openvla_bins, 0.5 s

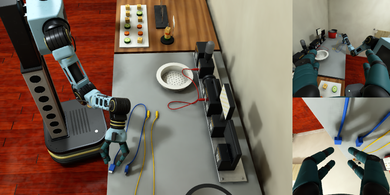R -130 251 1173, -12 99 9, 98 13 -12, 32, tips 19 -24 131, 19 24 131, -19 24 131, -19 -24 130. L -124 -601 1462, 11 89 -45, -99 4 -17, 112, tips 19 66 131, 19 -66 131, -19 -66 131, -19 66 131. Base. Camera 1981, 0 -64 -77

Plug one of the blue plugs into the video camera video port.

136 119 124 138 130 127 73 128 128 128 128 128 128 128 128 128 128 128 128 128 128 128 128 128 128 255 128 128 128 128 128 128 128 128 128 128 128 128 128 128 128
